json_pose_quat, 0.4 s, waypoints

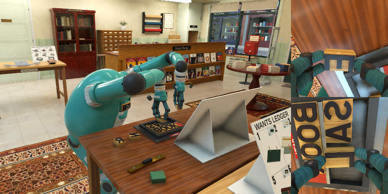R 413 -93 67, 12 -9 -99, -80 58 -15, 45, tips 0 -31 145, 12 32 147, -12 31 146. L 479 71 90, 1 -1 -100, 47 -88 1, 45, tips 0 31 145, 12 -31 146, -12 -31 146. Base. Camera 675 -1169 529, -30 90 -30, 95 32 2
{"right": {"position": [0.413, -0.093, 0.067], "rotation": [0.035, -0.455, 0.887, -0.068], "gripper": 0.045, "thumb": [0.000, -0.031, 0.145], "index": [0.012, 0.032, 0.147], "middle": [-0.012, 0.031, 0.146]}, "left": {"position": [0.479, 0.071, 0.090], "rotation": [0.005, 0.970, 0.243, 0.003], "gripper": 0.045, "thumb": [0.000, 0.031, 0.145], "index": [0.012, -0.031, 0.146], "middle": [-0.012, -0.031, 0.146]}, "base": [0.000, 0.000, 0.000]}

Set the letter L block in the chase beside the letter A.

{"right": {"position": [0.414, -0.097, 0.043], "rotation": [0.026, -0.452, 0.889, -0.067], "gripper": 0.030, "thumb": [0.000, -0.014, 0.141], "index": [0.012, 0.018, 0.144], "middle": [-0.012, 0.018, 0.144]}, "left": {"position": [0.480, 0.071, 0.090], "gripper": 0.031, "thumb": [0.000, 0.016, 0.140], "index": [0.012, -0.018, 0.144], "middle": [-0.012, -0.018, 0.144]}, "base": [0.000, -0.001, 0.001]}
